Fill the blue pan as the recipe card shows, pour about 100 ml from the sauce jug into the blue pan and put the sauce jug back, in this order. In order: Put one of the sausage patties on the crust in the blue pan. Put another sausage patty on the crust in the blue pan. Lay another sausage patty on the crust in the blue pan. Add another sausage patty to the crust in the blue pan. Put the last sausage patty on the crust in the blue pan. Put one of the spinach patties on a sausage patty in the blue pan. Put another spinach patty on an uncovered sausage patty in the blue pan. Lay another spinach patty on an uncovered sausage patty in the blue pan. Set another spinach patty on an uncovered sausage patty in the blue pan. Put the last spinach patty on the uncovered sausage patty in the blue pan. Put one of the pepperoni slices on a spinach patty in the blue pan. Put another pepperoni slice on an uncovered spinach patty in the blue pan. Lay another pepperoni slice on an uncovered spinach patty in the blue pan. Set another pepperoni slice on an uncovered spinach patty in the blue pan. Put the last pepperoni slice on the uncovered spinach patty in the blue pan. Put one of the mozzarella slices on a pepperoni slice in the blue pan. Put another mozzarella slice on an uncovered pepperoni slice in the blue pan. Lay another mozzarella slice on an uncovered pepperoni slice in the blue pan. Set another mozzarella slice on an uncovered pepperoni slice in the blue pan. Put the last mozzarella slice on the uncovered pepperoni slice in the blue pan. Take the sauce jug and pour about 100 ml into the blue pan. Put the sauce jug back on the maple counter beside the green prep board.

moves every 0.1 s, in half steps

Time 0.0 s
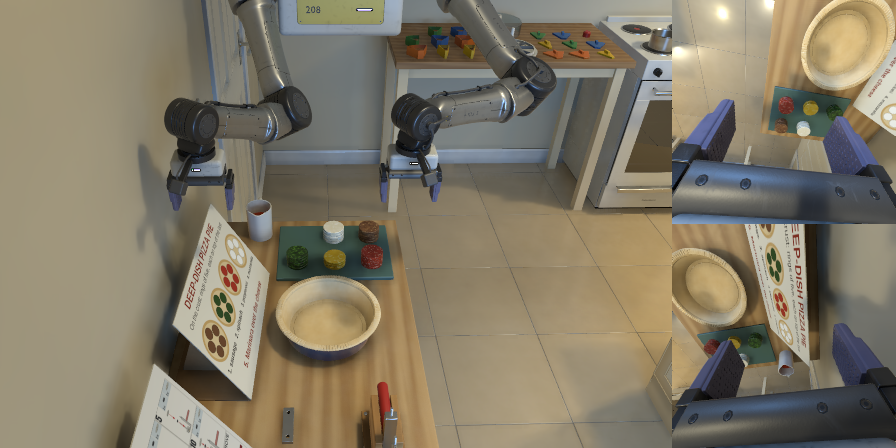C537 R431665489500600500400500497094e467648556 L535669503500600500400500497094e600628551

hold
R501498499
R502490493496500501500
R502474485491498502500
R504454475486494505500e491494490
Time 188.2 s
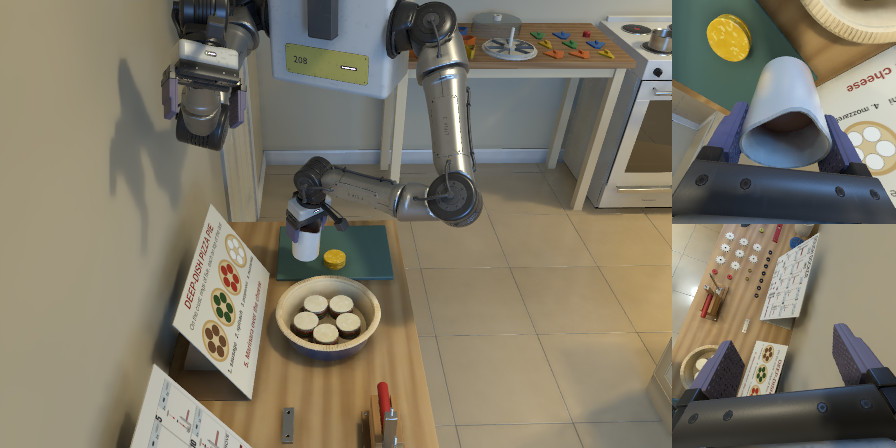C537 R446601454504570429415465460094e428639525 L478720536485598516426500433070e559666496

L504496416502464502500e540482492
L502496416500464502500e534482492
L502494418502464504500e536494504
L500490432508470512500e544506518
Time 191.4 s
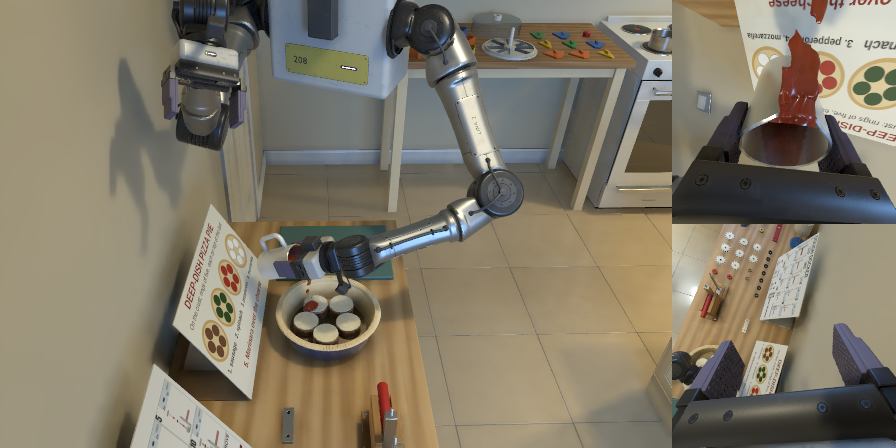C537 R446601454504570429415465460094e428639525 L469713503417538541455500410070e581672509

L498498472502500506500
L502498472502498508500
L506500474504498508500
L508500476504500506500
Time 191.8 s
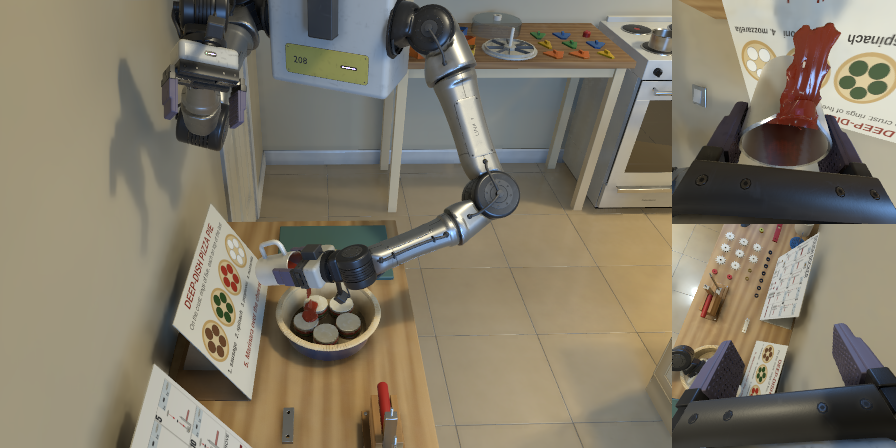C537 R446601454504570429415465460094e428639525 L469713497415534541456500410070e580673510

L510500478502500504500
L510498480502500504500
L512498484502500504500
L512500486502500504500
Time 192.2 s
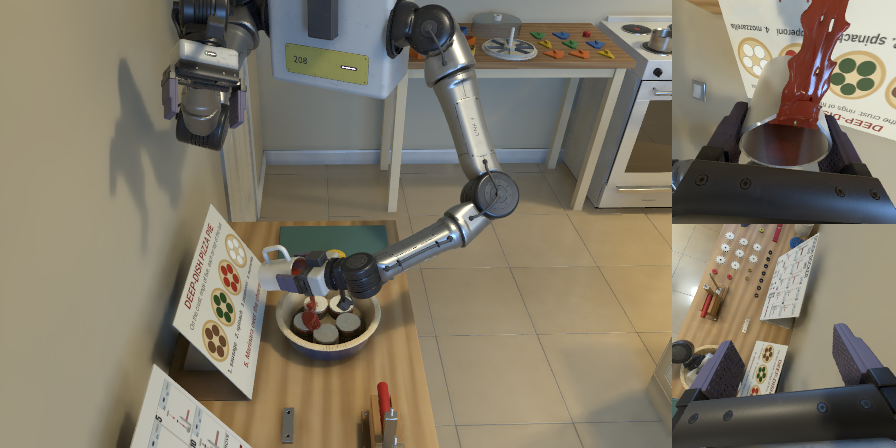C537 R446601454504570429415465460094e428639525 L471713493415531542456500410070e579674510

L512500488502500504500
hold
hold
hold
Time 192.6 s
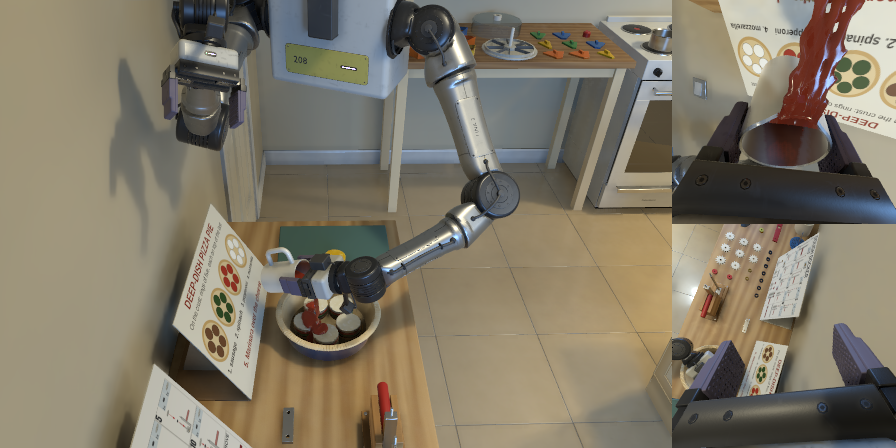C537 R446601454504570429415465460094e428639525 L473713492414529542456500410070e580674511

L500498498
L502498496502500502500
L506498494502500504500
L510498492502500504500
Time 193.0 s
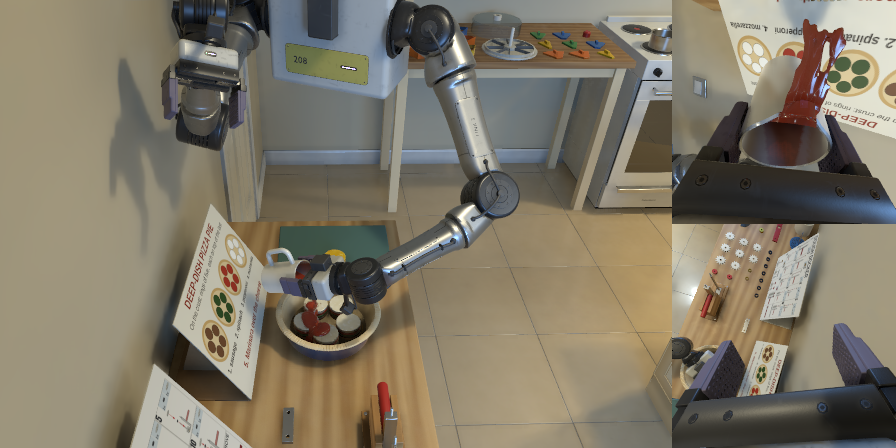C537 R446601454504570429415465460094e428639525 L473713491414528543456500410070e580674511

L514500490502500504500
L518500490502500506500
L522500492502500506500
L524500494502500504500
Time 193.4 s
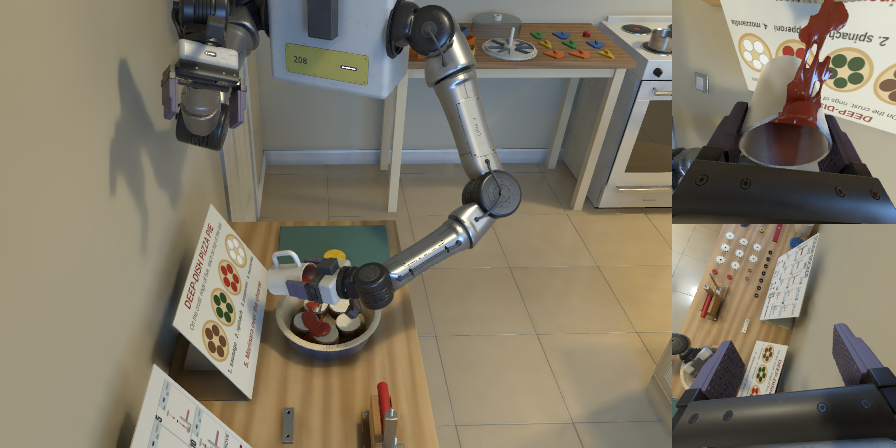C537 R446601454504570429415465460094e428639525 L477713489413525543456500410070e581674512

L524500496502500504500e514494502
L524498498502500504500
L526498500502500504500
L524500504502500504500
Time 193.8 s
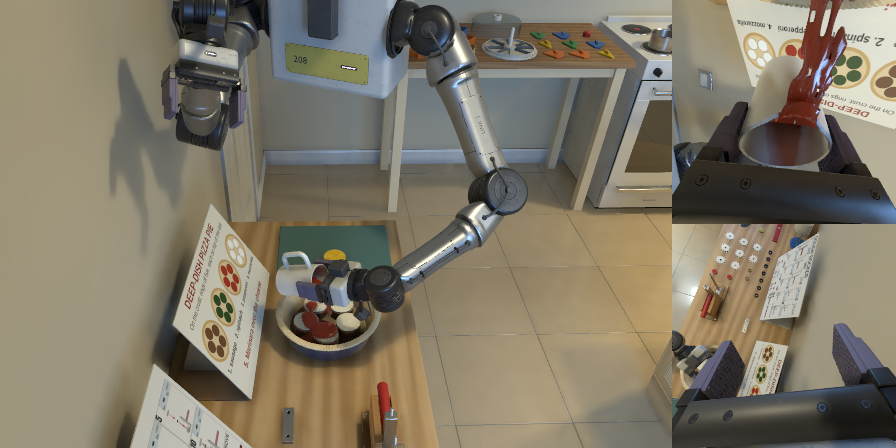C537 R446601454504570429415465460094e428639525 L482713489413523543456500410070e585673513

L522500506502500504500
L522500506502500504500
L520500508502500504500
L516500510
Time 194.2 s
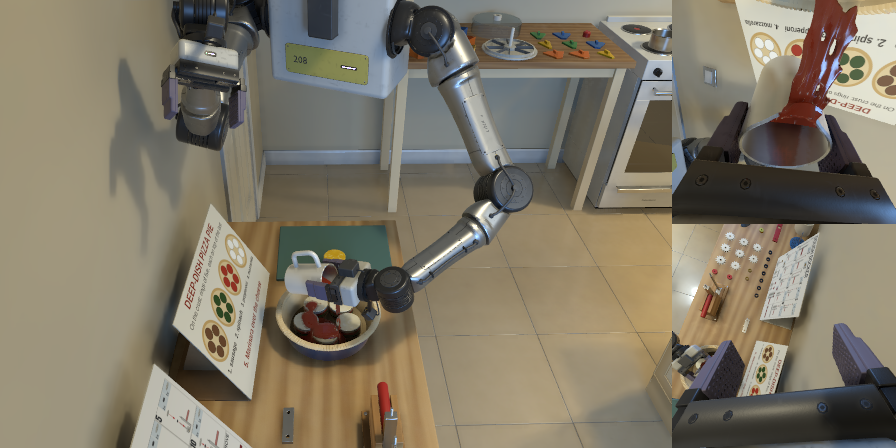C537 R446601453504570429415465460094e428639525 L487713490412520543456500410070e588673515

L512498510502500502500
L510498506
hold
L500500500500500502500
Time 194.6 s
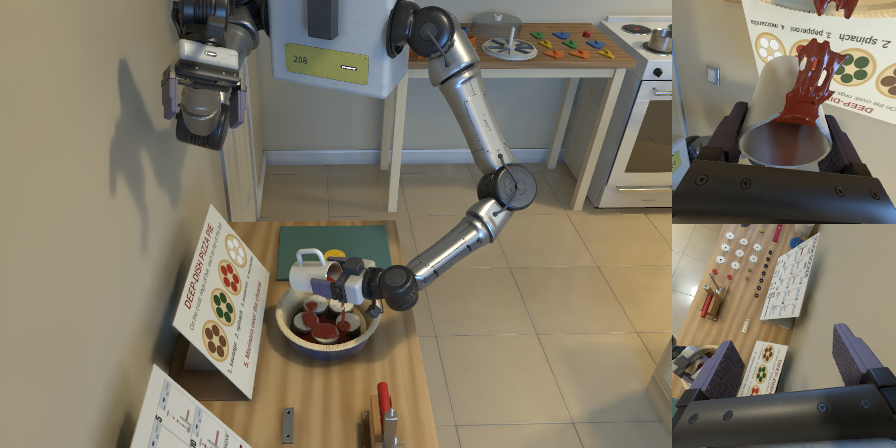C537 R446601454504570429415465460094e428639525 L489713492412519543456500410070e590673517

L500498500
L500498500
hold
L500500500
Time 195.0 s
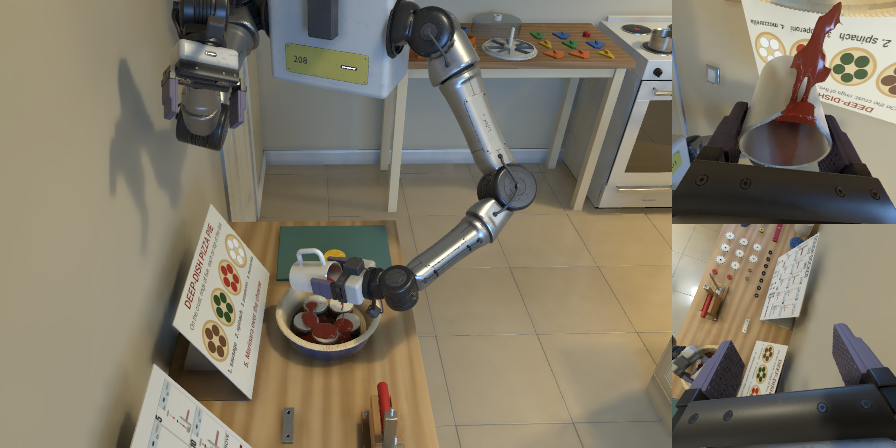C537 R446601454504570429415465460094e428639525 L489713492412519543456500410070e590673517

L508500508502500504500
L514500516504500508500
L516500524504500508500
L514500530
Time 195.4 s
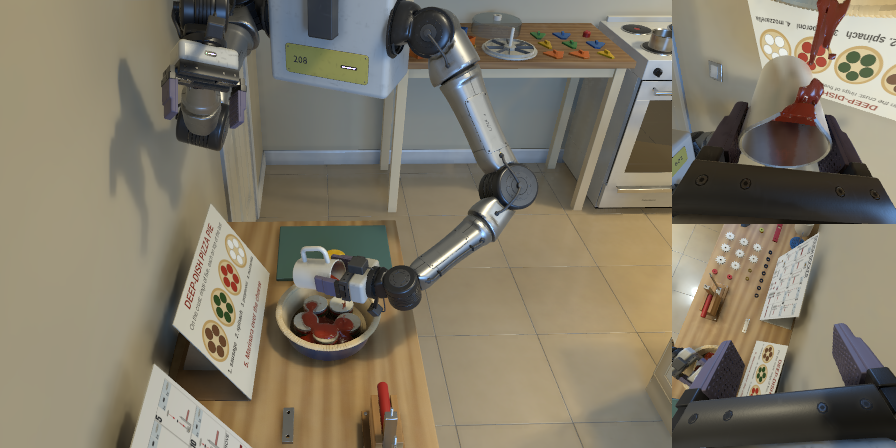C537 R446601454504570429415465460094e428639525 L491714495411515544456500410070e592674520

L508500534
L502500536
L492496534498500494500
L484494528492502484500
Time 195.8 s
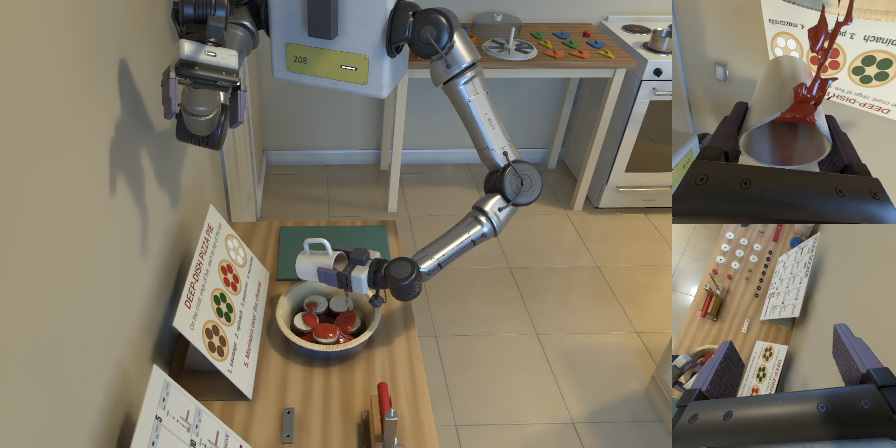C537 R446601454504570429415465460094e428639525 L492714502411516544456500410070e596674523

L476492518488502476500
L474494506488500474500
L478496494486500472500
L484496486486500472500e492464446
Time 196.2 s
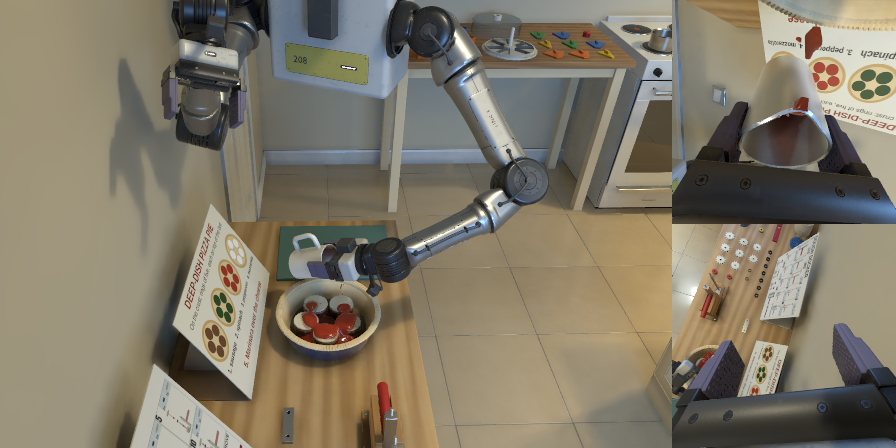C537 R446601454504570429415465460094e428639525 L487713504417537542455500411070e596668515

L486496480486500472500
L488500480488500474500
L488502484488500474500
L488502486486500474500
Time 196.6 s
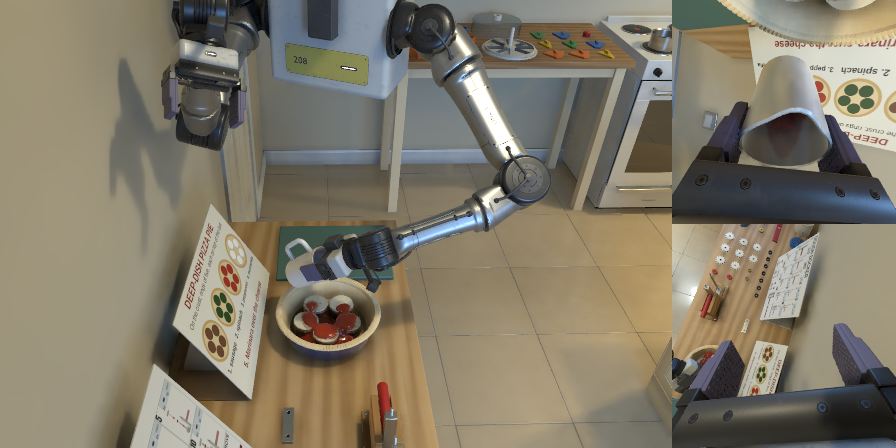C537 R446601454504570429415465460094e428639525 L484713500427558537455500410070e593661505

L492502488488500476500
L496502492490500480500
L498500496
hold
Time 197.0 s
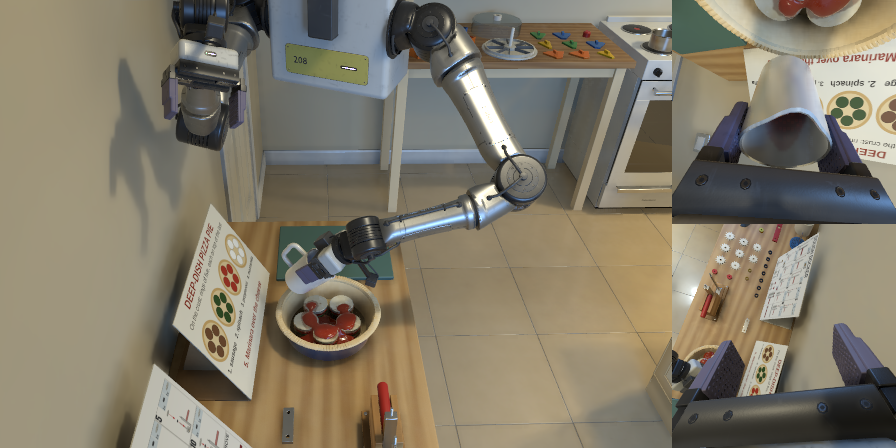C537 R446601454504570429415465460094e428639525 L483714499436570532455500411070e589659500

hold
L502500500500500500500
hold
L500498500
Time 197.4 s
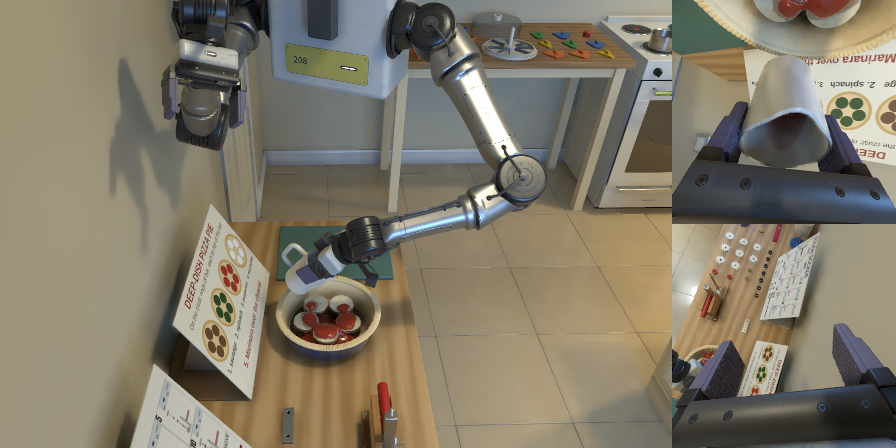C537 R446601454504570429415465460094e428639525 L483714499436570532455500410070e589659500

hold
hold
hold
hold
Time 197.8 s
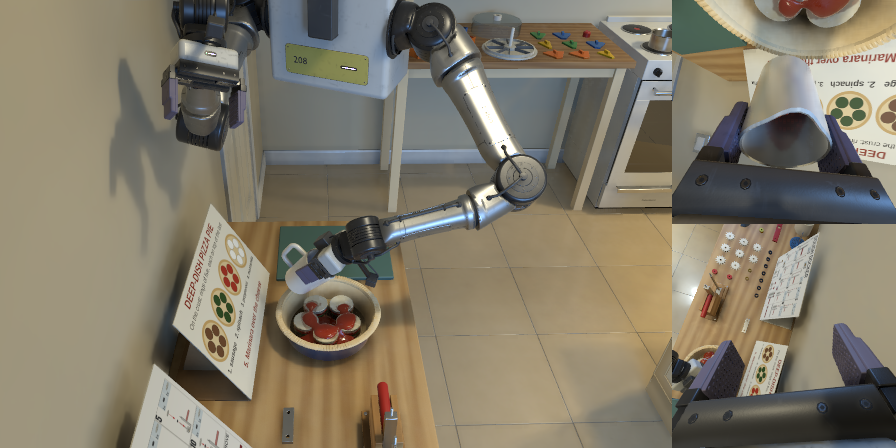C537 R446601454504570429415465460094e428639525 L483714499436570532455500411070e589659500

hold
hold
hold
L500502500498500494500
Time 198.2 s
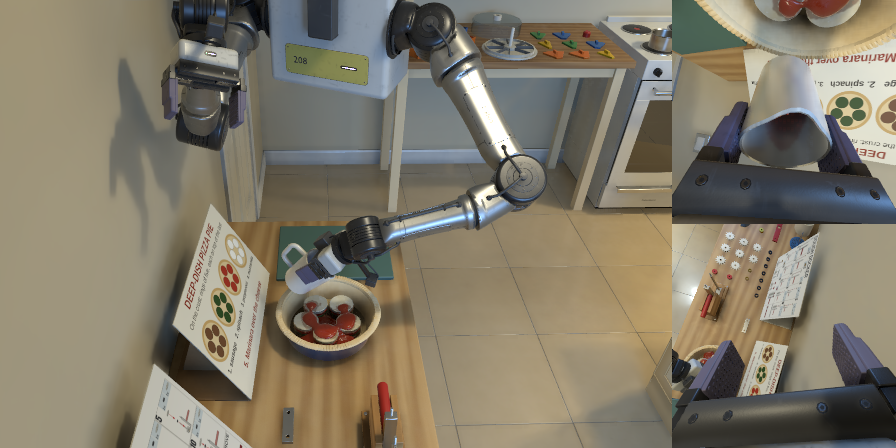C537 R446601454504570429415465460094e428639525 L483714499436570532455500411070e589659500

L502504500494500488500
L502506500490500480500
L502510498488500472500
L502510498486500468500
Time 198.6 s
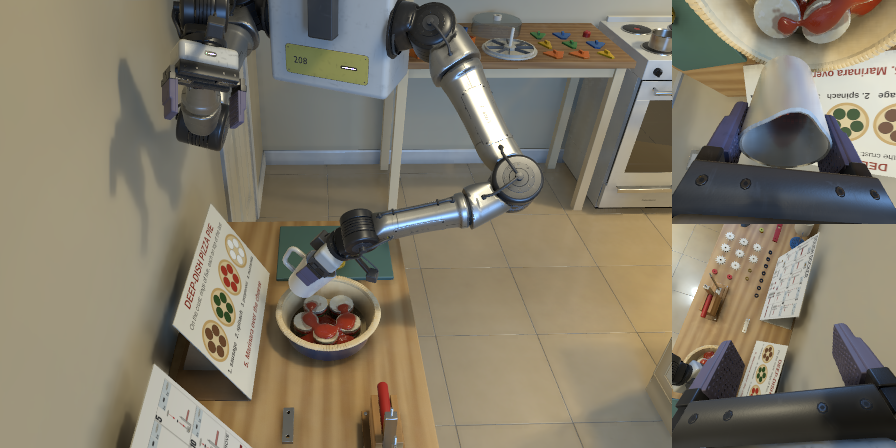C537 R446601454504570429415465460094e428639525 L483716498447581527455500410070e586658498

L502510498484500468500
L504510504484502468500e462494480
L502510512484506468500e458496480
L500508536484514474500e460504486
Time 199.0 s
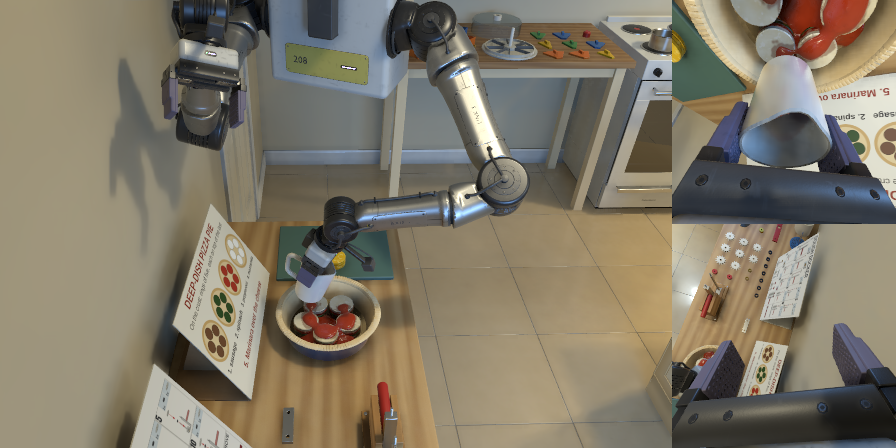C537 R446601453504570429415465460094e428639525 L484718499469594516454500411070e578657494

L498506562488524480500e462512494
L494504584494532490500e466516500
L490502596498536496500e468520506
L490502602500536498500e464522508
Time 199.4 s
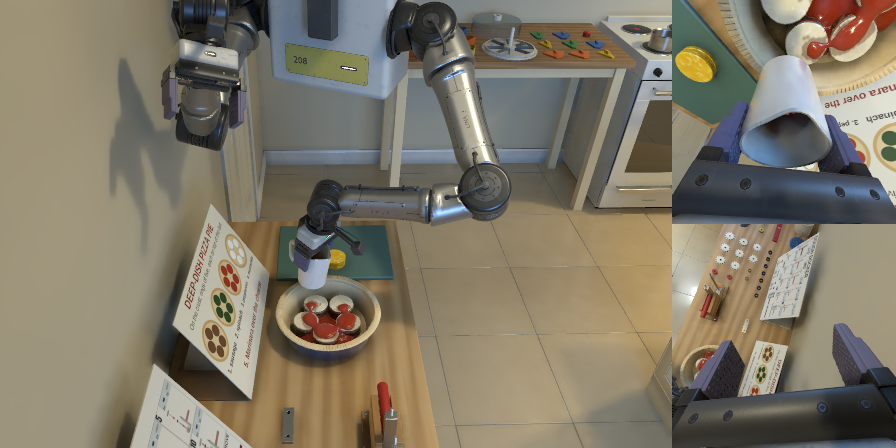C537 R446601453504570429415465460094e428639525 L483720516481597515436500423070e570660494

L488502602500536500500e458524510
L486500602500538500500e452526510
L484500602498538498500e442528512
L478500600498536498500e430528516
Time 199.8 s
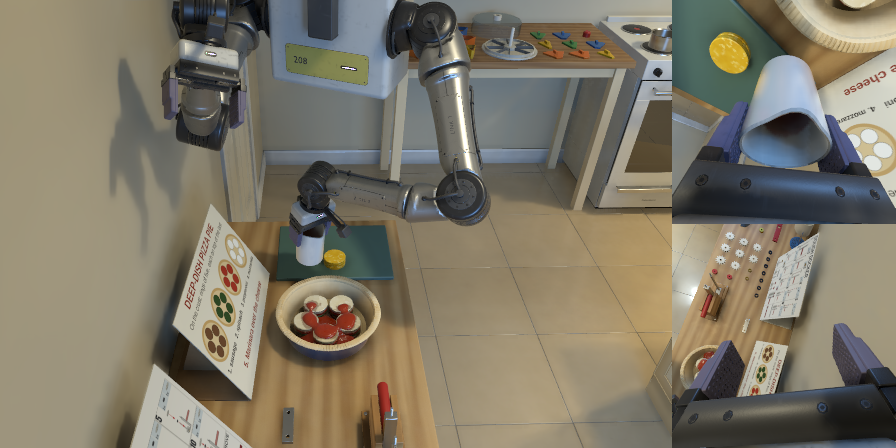C537 R446601454504570429415465460094e428639525 L480720537487597518417500444070e560666496

L470500600498536498500e422530522
L464502598498534498500e410530526
L456502596496532500500e402528532
L448500590496530500500e398522538
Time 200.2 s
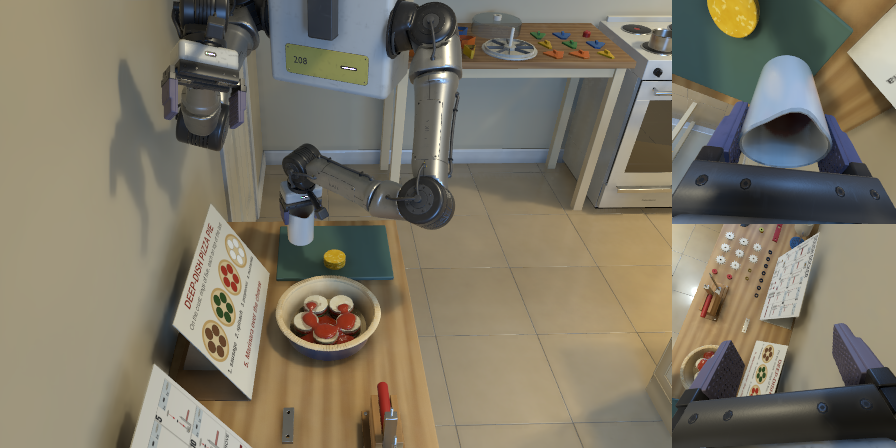C537 R446601454504570429415465460094e428639525 L473721559493598518406500466070e542672501

L442500586496530498500e394518546
L436506582496528498500e396514552
L434514578496524500500e402512558
L430528564496518500500e414510560
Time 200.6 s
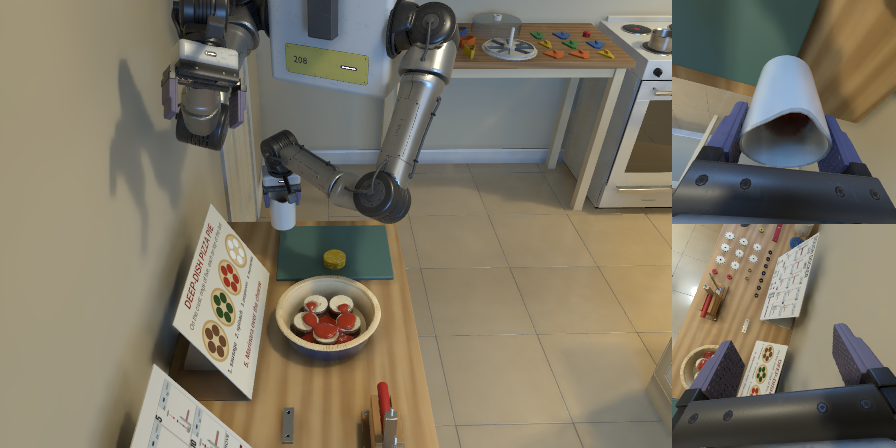C537 R446601454504570429415465460094e428639525 L459723576498599516401500486070e520675513

L428542552498512500500e428508562
L434548538500508500500e444506556
L448550526e460506548
L468550514
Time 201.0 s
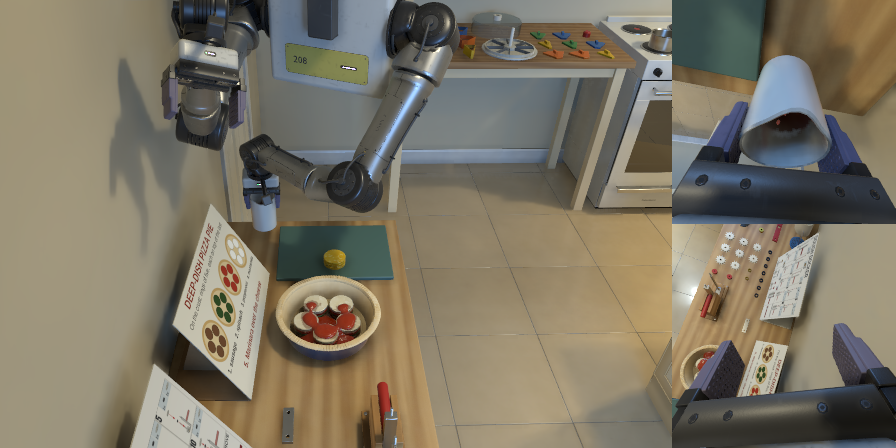C537 R446601454504570429415465460094e428639525 L446733586500599515400501493070e507677525

L484546504500500502500
L494536500
L498524498
L500510500
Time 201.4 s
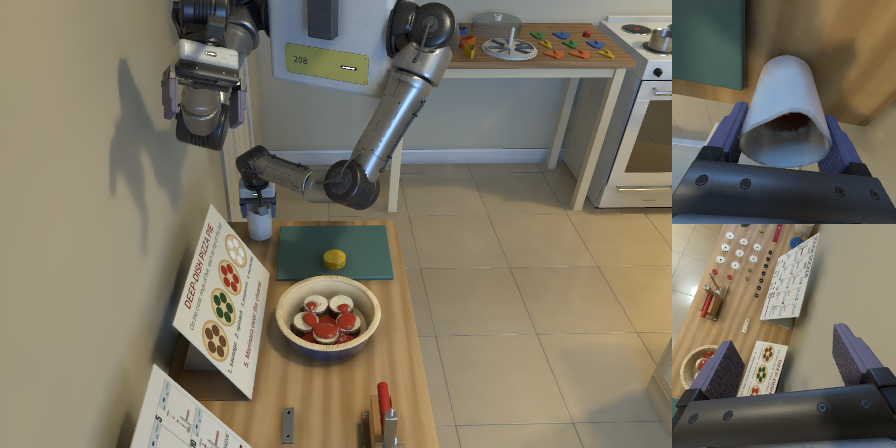C537 R446601454504570429415465460094e428639525 L443741586499599515400500493070e506679529

hold
hold
hold
L500500498498500498522
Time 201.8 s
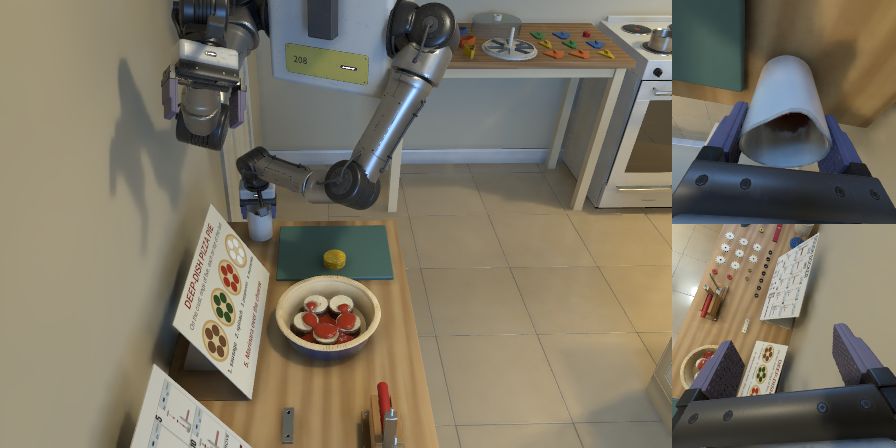C537 R446601454504570429415465460094e428639525 L444741586499599515400500493070e507679529

L500498498
L500486500500500500500
L500468500
L500442502e490484480
